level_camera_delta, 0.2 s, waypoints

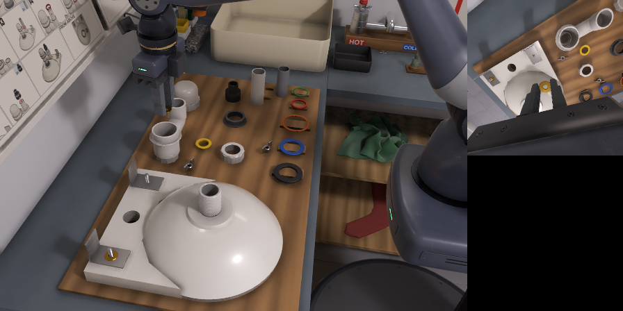R -123 501 732, 0 100 1, 38 -1 92, 22. Base. Camera 1494, 1 65 76, 100 -2 0

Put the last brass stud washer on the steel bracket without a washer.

R473543499500500501497 B500500500
